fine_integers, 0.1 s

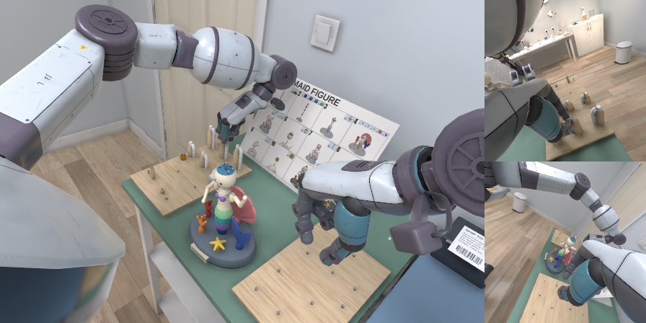R 517 -59 273, 0 0 -100, 19 98 0, 7, tips 21 39 153, 24 78 155, 9 54 93. L 767 424 99, -1 21 -98, 100 2 0, 0, tips 22 -44 153, 25 -69 154, 9 -54 90. Camera 239 -167 609, 57 56 -60, 74 -67 8
51727,-5940,27286,2916,31249,-45,660,2113,3874,15317,2375,7753,15482,878,5395,9293,76663,42384,9858,-20847,-21253,-2210,0,2157,-4361,15258,2464,-6937,15440,882,-5438,8960

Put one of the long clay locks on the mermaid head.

51716,-5932,27290,2914,31249,-45,629,2174,3853,15285,2362,7793,15485,877,5407,9233,76664,42377,10258,-20846,-21254,-2212,0,2238,-5223,14993,2636,-6121,15201,882,-5438,8560
